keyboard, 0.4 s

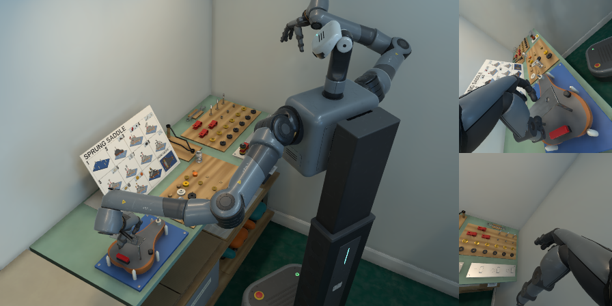R 299 787 1777, 0 100 0, -54 0 84, 96, tips 17 -13 122, 29 106 123, 6 107 125, -18 107 121. L -304 1146 988, -17 98 8, -34 2 -94, 19, tips 17 -22 108, 26 -69 110, 6 -45 63, -14 -43 57. Base. Camera 1287, 2 62 79, 100 -3 0

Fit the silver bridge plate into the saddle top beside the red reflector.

L> f38 s1 i1 e1 j3 x12
